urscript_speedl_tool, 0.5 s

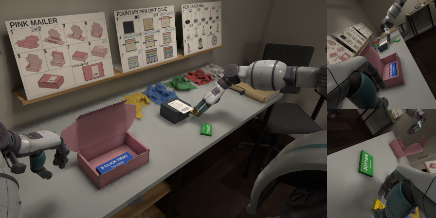R 277 726 1188, -31 91 28, -68 0 -74, 35, tips 22 31 153, 30 86 154, 6 86 154. L -267 583 564, 7 98 16, -45 17 -88, 24, tips 21 -36 153, 30 -80 154, 6 -81 154. Base. Camera 763, 5 52 85, 100 -10 0

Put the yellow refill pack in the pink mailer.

speedl(in_tool([0.000, 0.000, 0.031, 0.00, 0.00, 0.00]), a=5) # right
rq_move(178) # right
set_thumb([0.000, -0.004, 0.000]) # right
set_index([-0.001, 0.000, 0.000]) # right
set_middle([0.000, -0.002, 0.000]) # right
speedl(in_tool([0.000, 0.000, 0.000, 0.00, 0.00, 0.00]), a=5) # left
rq_move(203) # left
set_thumb([0.000, 0.000, 0.000]) # left
set_index([0.000, 0.000, 0.000]) # left
set_middle([0.000, 0.000, 0.000]) # left
set_base([0.000, 0.000, 0.000])
